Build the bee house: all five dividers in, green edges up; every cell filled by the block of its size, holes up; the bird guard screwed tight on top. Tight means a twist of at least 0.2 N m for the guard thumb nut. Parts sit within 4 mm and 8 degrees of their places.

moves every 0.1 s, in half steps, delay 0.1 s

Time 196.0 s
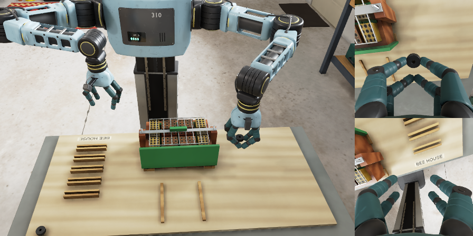C543 R439662446501600500403501526059t519462631i519538631m481537631r481463631e365602469 L548665403500600498600499496019t519517631i519481631m481493627r481508627e590608469

L430516608502468502500i500510497r500502501
L449528580502478502500m500498501
L468536551502486502500t500495499i500510497
L485532526i500509497
L494518511m500499500r500501500
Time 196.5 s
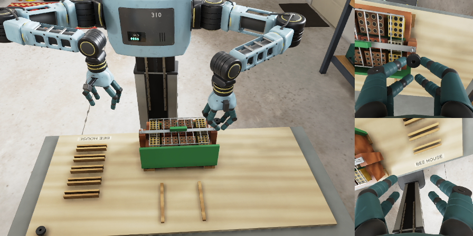C543 R439662446501600500403501526059t519462631i519538631m481537631r481463631e365602469 L535669424501600499598499518020t519517631i519481631m481491628r481510628e593610474

L499504504502500502500m500498500r500502500
Li500508498m500498501r500502501
Lt500496499i500507498m500498501r500502501
Lt500495498i500508497
L499500504
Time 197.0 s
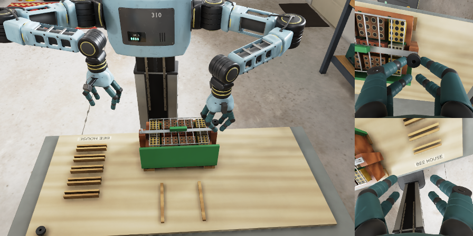C543 R439662446500600500403501526059t519462631i519538631m481537631r481463631e365602469 L535671425500600500598500519020t519517631i519481631m481489629r481511629e593611474

L497502505
L497504505m500501500
L498504502t500494498i501511497m500503499r500497499
L498504502t500493498i501512496m500504498r500496498
L500504502
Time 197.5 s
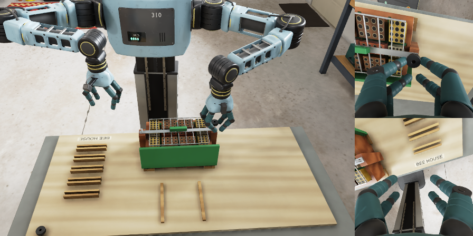C543 R439662446500600500403501526059t519462631i519538631m481537631r481463631e365602469 L534672425500600500598500519020t519517631i519481631m481489629r481512629e593611474

L498506502i501511497m500501499r500499499
L500508502i501511497
hold
hold
Lt500494498
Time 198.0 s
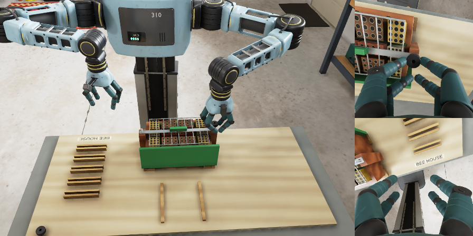C543 R439662446500600500403501526059t519462631i519538631m481537631r481463631e365602469 L535674425500600500598500519020t519517631i519481631m481492627r481509627e593611474

Li501510497m500499501r500501501
Li501510497
L498500502i501510496
L498504502502500500500
L500510502504500501500i501510497e496496493
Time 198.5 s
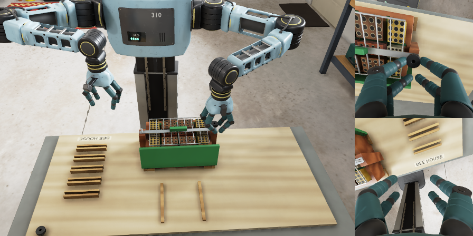C543 R439662446500600500403501526059t519462631i519538631m481537631r481463631e365602469 L535674425500600500598500519020t519517631i519481631m481491628r481510628e593611474

L500512500504502501500t499495498i501509497m500499500
L498510500502510502500i501509497
L492506502500538500500i501510497
L488502502500568500500t500494498i501511496m500502499r500499499
L483500506500600500500t500492498i501513496m500504499r500497499
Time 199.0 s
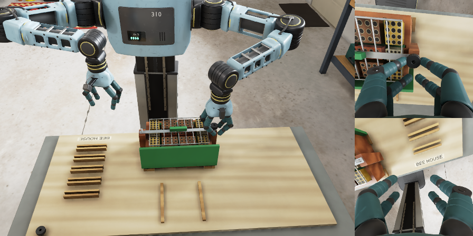C543 R439662446500600500403501526059t519462631i519538631m481537631r481463631e365602469 L534676425500600502600500506020t518517630i519481631m481490628r481510628e593611473

L479500506500620500500i501514495m500505498r500496498
L480500510500626500500t500491497i501515495
L482500514500616500500t500492498i501513496m500501500e494496489
L488500511500580500500i501511497m500499501r500500501e496494493
Lt500493498i501510497m500498501r500501501
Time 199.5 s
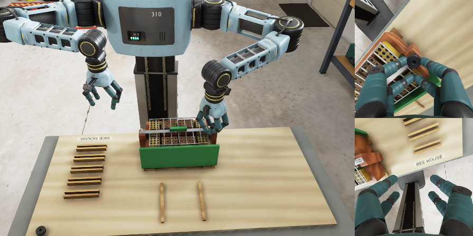C543 R439662446500600500403501526059t519462631i519538631m481537631r481463631e365602469 L530676426502600502571500429019t518518631i519482631m481493627r481508627e591612470

Lt500494498i501509497r500502501
Lt500495499i501507498m500497501r500503501
Li501506498m500496501r500504501
Lt500497499i501504499m500497501r500503501
L500498502t500499500i500501500m500501500r500499500
Lt500501500i500499500
L500494502t500503500i500497500m500499500r500501500
L498490502t500505500i500495500m500496500r500504500
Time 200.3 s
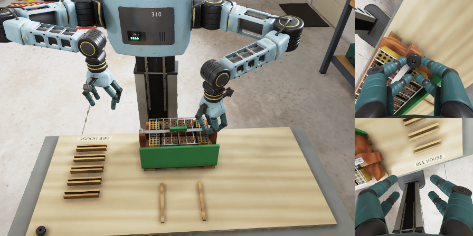C543 R439662446500600500403501526059t519462631i519538631m481537631r481463631e365602469 L530676426502600502563500422022t518519631i519481631m481490629r481510629e591611470

L498472502t500506499i500494499m500489501r500510501
L505454505498496500500t500503500i500497500m500489502r500511502
L525440513498486500500m500490502r500509502
L551438522498472502500
L582454532498458502500r500503501
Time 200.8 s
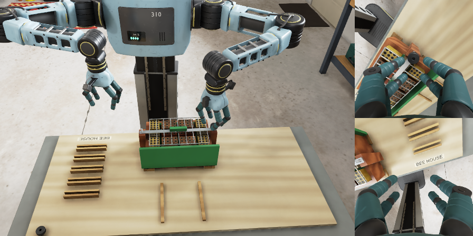C543 R439662446501600500403501526059t519462631i519538631m481537631r481463631e365602469 L532668427501600501567500425032t518524631i519476631m481479631r481521630e592609472

L600474541498450502500m500498500
L600492541500454500500
L587498535500462500500r500501500
L556500523
hold
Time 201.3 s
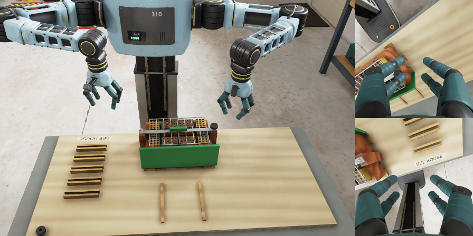C543 R439662446500600500403501526059t519462631i519538631m481537631r481463631e365602469 L551663435499600500586500450032t518524631i519476631m481476631r481523631e601610491

L505500505502496498500
hold
hold
hold
B500500501
B499496508
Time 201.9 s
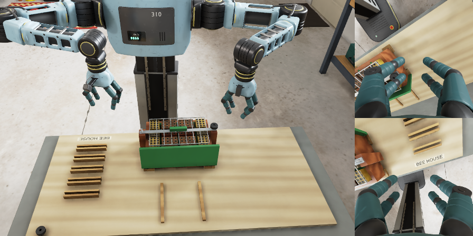C543 R439662446500600500403501526059t519462631i519538631m481537631r481463631e366602469 L553664435500600500588500452032t518524631i519476631m481476631r481524631e602610494

B499489520
B498481536
B498474549
B497468561
B497463569
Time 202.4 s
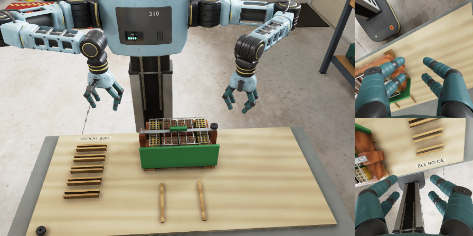C543 R440662444500600500401500517059t519462631i519538631m481537631r481463631e364602460 L555664444500600500592500461032t518524631i519476631m481476631r481524631e597610507

B497461574
B497460575
B498461574
B498464569
B498469560
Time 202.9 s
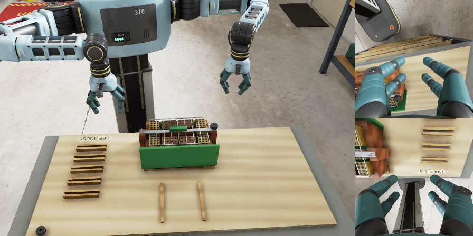C543 R443662439501600500400501493059t519462631i519538631m481537631r481463631e367602434 L555663466500600500599500483032t518524631i519476631m481476631r481524631e579610540

B497475548
B498482535
B499489520
hold
L502500502
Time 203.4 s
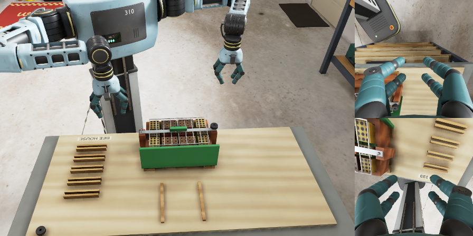C543 R446662435501600500403501475059t519462631i519538631m481537631r481463631e371602419 L551663483500600500600500502032t518524631i519476631m481476631r481524631e564610558

hold
hold
hold
hold
hold
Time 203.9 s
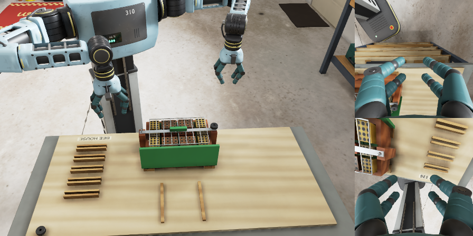C543 R446662435501600500403500475059t519462631i519538631m481537631r481463631e371602419 L551663483500600500600500502032t518524631i519476631m481476631r481524631e564610558

hold
hold
R485496477t500495500i500505500m500505500r500495500
R469494449500502500500t500483500i500517500m500517500r500483500
R449496410500506500500t500480500i500520500m500520500r500480500
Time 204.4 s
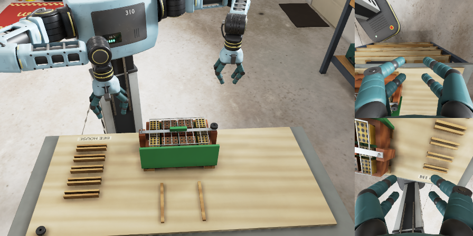C543 R445662433501600500403501475064t519460631i519540631m481540631r481460631e370602419 L551664483500600500600500502032t518524631i519476631m481476631r481524631e564610558

R434498387500508500500m500516500r500484500
R424500368500510500500
R421500361498510500500
R420500357498510500500
R420500357498510500500
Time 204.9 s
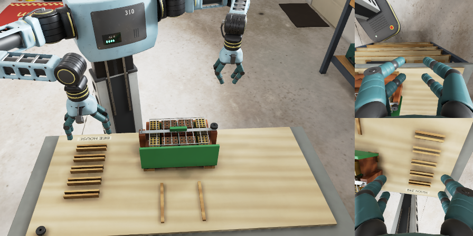C543 R431662407501600501402501481100t519442631i519558631m481558631r481442631e357605425 L551663482500600500600500502032t518524631i519476631m481476631r481524631e564610558

R420500357498512500500e487498509
R418500358496512501500
R419504355496512501500
R420512357496512501500
R425532362496510503500
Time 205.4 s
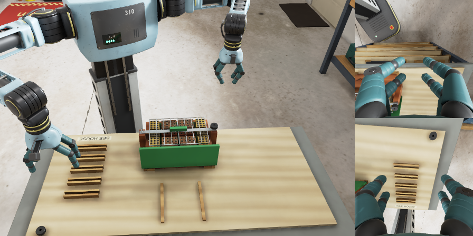C543 R414662376502600501401502489100t519442631i519558631m481558631r481442631e355606427 L551663482500600500600500502032t518524631i519476631m481476631r481524631e564610558

R432556375496510503500
R451590408
R468614443496506501500
R485612475
R494592493
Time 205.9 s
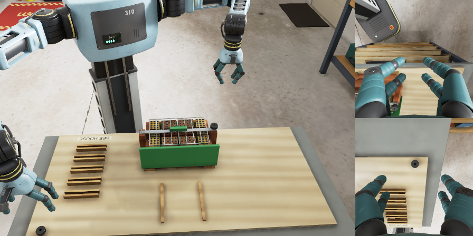C543 R402676355501600502400501495100t519442631i519558631m481558631r481442631e364611421 L551663482500600500600500502032t518524631i519476631m481476631r481524631e564610558

R500556500
hold
R502508502
hold
hold
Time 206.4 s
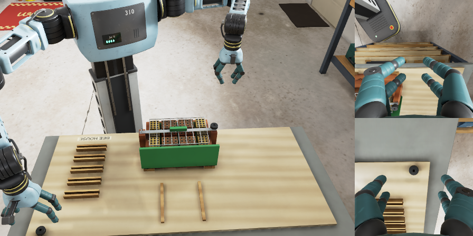C543 R402688354501600500400501496100t519442631i519558631m481558631r481442631e366615420 L551663482500600500600500502032t518524631i519476631m481476631r481524631e564610558

hold
hold
hold
R501498504
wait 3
R499508504t500505500i500494500m500495500r500505500
R499518506t500512500i500488500m500489500r500511500
R499524506i500488500m500489500r500511500
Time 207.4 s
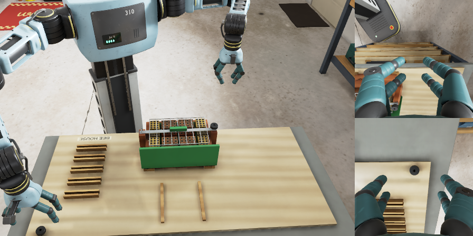C543 R402689354501600500400501496095t519444631i519556631m481556631r481444631e366615420 L551663482500600500600500502032t518524631i519476631m481476631r481524631e564610558

R501526504t500511500i500488500m500489500r500511500
R500526502t500511500i500488500m500489500r500511500
R500526502t500511500i500488500m500489500r500511500
R498526502t500511500i500488500m500489500r500511500
R498528502t500512500i500488500m500489500r500511500
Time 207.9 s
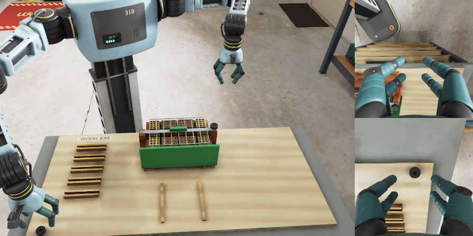C543 R402694355501600500400501496062t519461631i519539631m481541631r481459631e368618420 L551663482500600500600500502032t518524631i519476631m481476631r481524631e564610558

R498532502t500512500i500488500m500488500r500512500
R500536502t500513500i500488500m500488500r500512500
R500532502t500512500i500488500m500487500r500513500
R500522502t500506500i500494500m500489500r500512500
R498510502t500504500i500494500m500494500r500506500
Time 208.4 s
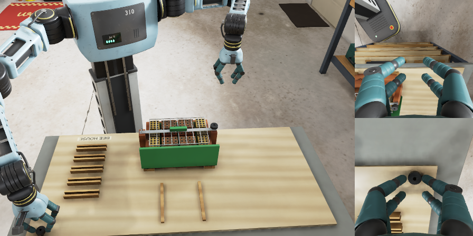C543 R402702355501600500400501496024t519481632i519521631m481523632r481477632e370621420 L551663482500600500600500502032t518524631i519476631m481476631r481524631e564610558

Rt500504499i500495499m500496499r500504499
Rt500509496i500487495m500489495r500510495
Rt500513495i500482493m500484493r500516493
Rt500509496i500485494m500489495r500510495
Rt500508497i500487495m500496498r500504498
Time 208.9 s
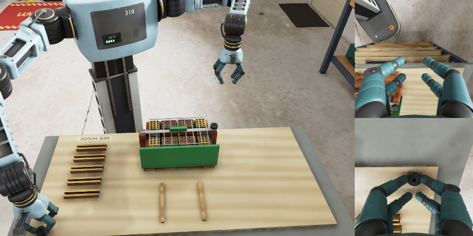C543 R402703355501600500400501496018t519484630i519519631m481508627r481492627e370622420 L551663482500600500600500502032t518524631i519476631m481476631r481524631e564610558

R500496502t500507498i500488496m500502501r500498501
R500492502t500506498i500489496
R498476502m500502501r500498501
R498454502500498500500e492472500
R501420504500484500500e482462502
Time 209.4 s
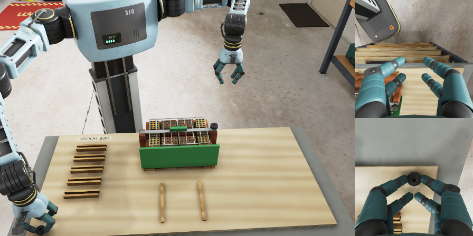C543 R402701354501600500400501496019t519483631i519519631m481509627r481491627e370621420 L551663482500600501600500502032t518524631i519476631m481476631r481524631e564610558

R504392509500468500500e475454505
R517372523500444500500t500507498e471454508
R532364538500424502500e474454511
R555376560500406502500e478460511
R573398579500396502500e487466507
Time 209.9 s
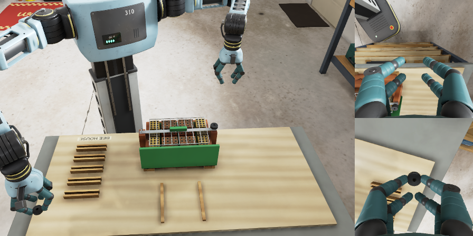C543 R406677358501600499408500461019t519483631i519518631m481509627r481491627e363611422 L551663482500600501600500502032t518524631i519476631m481476631r481524631e564610558

R588430592502390500500e496476503
R596458599502390500500e509482496
R598480602502388500500
R599490604502388502500
R597496605502388502500
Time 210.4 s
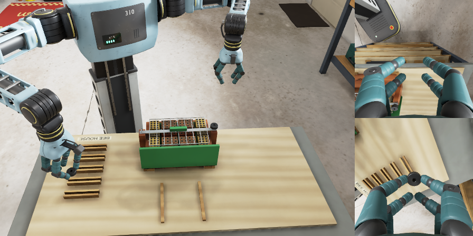C543 R423665376501600499457499410019t519483631i519518631m481509627r481491627e362606423 L551663482500600501600500502032t518524631i519476631m481476631r481524631e564610558

R599498604502388500500
R601500606502388500500
R604500608502388500500
R607502613502390500500
R609504615502394500500e592492479
